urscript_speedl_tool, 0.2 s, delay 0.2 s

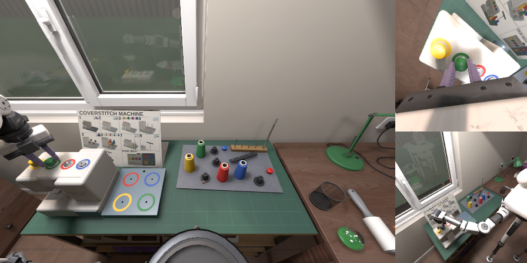R -531 416 310, 1 100 0, 65 -1 76, 28. Base. Head 0 42. Camera 660, 0 67 74, 100 0 0

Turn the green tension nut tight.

speedl(in_tool([0.000, 0.000, 0.000, 0.01, -0.02, 0.02]), a=5)
rq_move(162)
set_base([0.000, 0.000, 0.00])
set_head([0.00, 0.00])
